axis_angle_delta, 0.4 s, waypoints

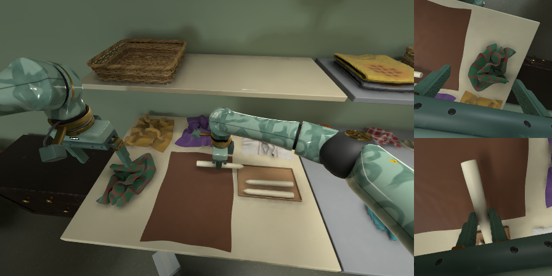R 499 -2 895, -1 -1 -100, 100 1 -1, 22. L 361 297 1065, 1 0 -100, 1 100 0, 110. Base. Head 6 46. Camera 136 8 1407, 69 7 -72, 10 -100 0

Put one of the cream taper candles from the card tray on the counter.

right position: 0.0 5.5 -1.0; rotation: 0.25 -0.64 -0.73 0.7; gripper: 1.9
left position: 0.0 0.0 0.1; rotation: -0.26 0.58 0.77 0.6
base: 0.0 0.0 0.0
